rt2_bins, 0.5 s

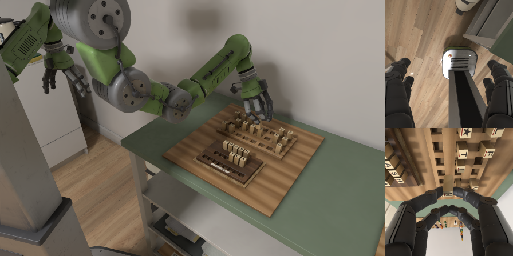R 437 -555 122, -19 -44 -88, 91 -42 1, 12, tips 19 -15 147, 18 13 146, -18 6 146, -18 -6 146. L 359 147 192, 0 0 -100, 0 -100 0, 126, tips 18 74 147, 18 -74 147, -18 -74 147, -18 74 147. Base. Camera -405 -518 665, 79 21 -58, 24 -97 -2

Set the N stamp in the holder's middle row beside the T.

0 65 179 128 128 128 128 255 128 128 128 128 128 128 128 128 128 128 128 128 128 128 128 128 128 128 0 128 128 128 128 128 128 128 128 128 128 128 128 128 128 128
